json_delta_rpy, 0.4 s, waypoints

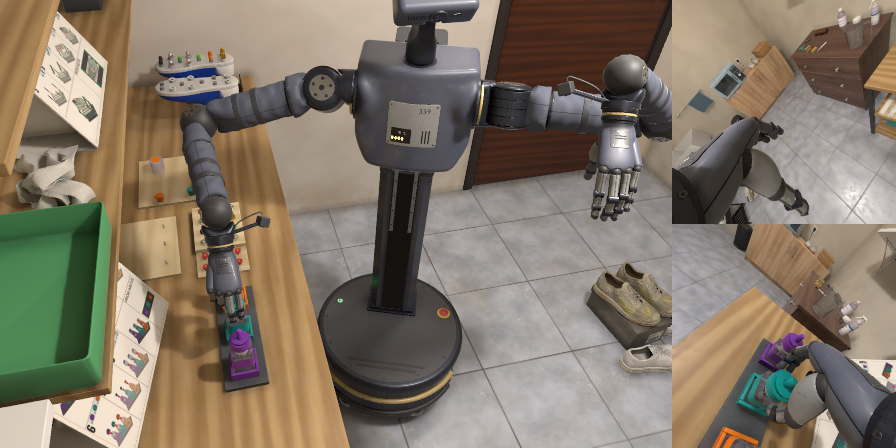R 518 -362 123, -1 -1 -100, 94 34 -1, 56, tips 15 11 124, 24 81 126, 6 83 125, -10 40 60, -22 40 54. L 420 354 471, 0 0 -100, -100 0 0, 96, tips 15 12 123, 21 -106 124, 4 -106 125, -13 -107 122, -28 -104 102. Base. Camera 1352 -10 1184, -73 -10 -68, -15 99 1

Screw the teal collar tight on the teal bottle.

{"right": {"position": {"x": 0.5, "y": -0.5, "z": 0.3}, "rotation": {"roll": 0.4, "pitch": 0.0, "yaw": 35.4}, "grip": 0.56, "thumb": {"thumb_x": 0.0, "thumb_y": 1.7, "thumb_z": 0.7}, "index": {"index_x": -0.3, "index_y": -0.5, "index_z": 0.0}, "middle": {"middle_x": 0.1, "middle_y": -2.0, "middle_z": 0.0}, "ring": {"ring_x": 0.0, "ring_y": -0.1, "ring_z": 4.7}, "little": {"little_x": 0.7, "little_y": -1.5, "little_z": 3.9}}, "left": {"position": {"x": 0.1, "y": -0.1, "z": 0.0}}, "base": {"forward": 0.0, "left": -0.1, "turn_left": 0.0}}
